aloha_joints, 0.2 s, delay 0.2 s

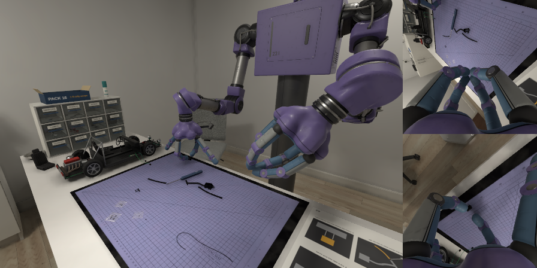R joints 10 3 95 54 -136 48, 520 -275 21, -3 0 -100, 100 6 -3, 21, tips 0 -20 163, 146 0 157, 0 20 163, -146 0 158. L joints 27 4 83 82 -115 20, 680 119 171, 21 -64 -74, -83 28 -47, 8, tips 0 14 179, 13 0 179, 0 -14 178, -13 0 179. Camera 1080 288 390, -72 -62 -31, -65 76 -3
[0.479, 0.068, 1.448, 1.428, -2.014, 0.341, 0.04, 0.000, 0.014, 0.179, 0.013, 0.000, 0.179, 0.000, -0.014, 0.178, -0.013, 0.000, 0.179, 0.172, 0.048, 1.663, 0.948, -2.380, 0.840, 0.11, 0.000, -0.020, 0.163, 0.146, 0.000, 0.157, 0.000, 0.020, 0.163, -0.146, 0.000, 0.158]

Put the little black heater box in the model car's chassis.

[0.479, 0.068, 1.447, 1.428, -2.013, 0.341, 0.04, 0.000, 0.014, 0.179, 0.013, 0.000, 0.179, 0.000, -0.014, 0.179, -0.013, 0.000, 0.179, 0.171, 0.042, 1.661, 0.933, -2.380, 0.837, 0.09, 0.000, -0.018, 0.162, 0.143, 0.000, 0.159, 0.000, 0.018, 0.162, -0.142, 0.000, 0.162]
